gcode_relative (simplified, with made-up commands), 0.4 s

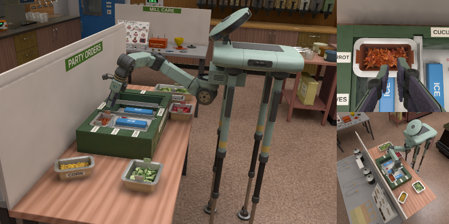R 718 305 212, 37 -2 -93, 0 -100 2, 14. Base. Camera 219 1741 829, 12 -91 -40, -99 -15 5

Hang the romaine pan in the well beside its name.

G91 G1 X-33.1 Y-90.9 Z1.5 A0.7 B0.2 C0.1 S14.0
